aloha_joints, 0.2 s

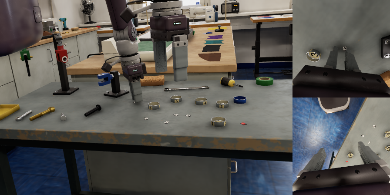R joints -32 36 34 81 0 29 32, 413 34 180, 0 0 -100, 0 100 0, 94. L joints 27 63 30 75 18 8 -47, 430 369 21, 9 0 -100, 4 100 1, 24. Torso joints 850. Camera 142 -570 333, 31 90 -31, 93 -35 -8
[0.475, 1.106, 0.517, 1.303, 0.314, 0.136, -0.827, 0.26, -0.565, 0.622, 0.601, 1.412, -0.001, 0.507, 0.566, 1.00, 0.850]

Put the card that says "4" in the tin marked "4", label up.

[0.479, 1.131, 0.468, 1.329, 0.271, 0.129, -0.693, 0.26, -0.565, 0.622, 0.600, 1.412, -0.001, 0.508, 0.566, 1.00, 0.850]
